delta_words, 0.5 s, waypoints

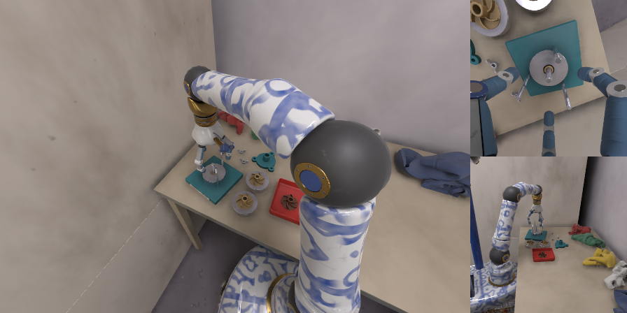R -79 426 392, 0 100 1, -100 0 -9, 92, tips 0 -54 146, 47 27 147, -46 27 147. Base. Camera 553, 0 73 68, 100 0 0

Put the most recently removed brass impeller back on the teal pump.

R right 40 up 35 near 39 ccw 1 close 1t500500500i501500500m500500500 B500500500
